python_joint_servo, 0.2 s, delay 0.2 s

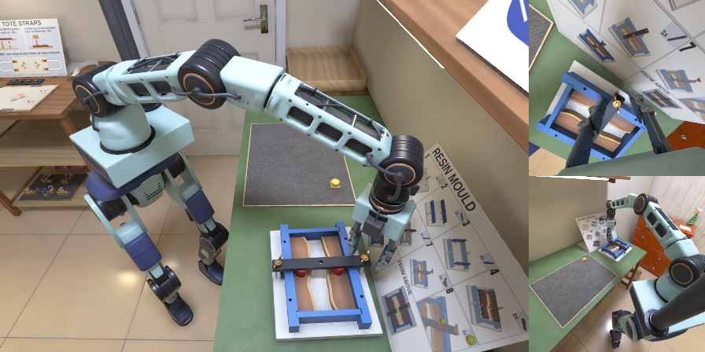R joints -11 68 11 44 -11 68 107, 695 170 108, 1 0 -100, 100 4 1, 52. Torso joints 406. Base. Camera 765 -234 709, -49 52 -70, 76 65 -4
arm.servo_j([-0.183, 1.184, 0.188, 0.776, -0.196, 1.182, 1.863])
arm.gripper.move(0.052)
torso.move(0.406)
base.move(0.000, 0.000, 0.000)

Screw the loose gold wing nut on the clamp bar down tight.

arm.servo_j([-0.131, 1.188, 0.320, 0.797, -0.327, 1.178, 1.014])
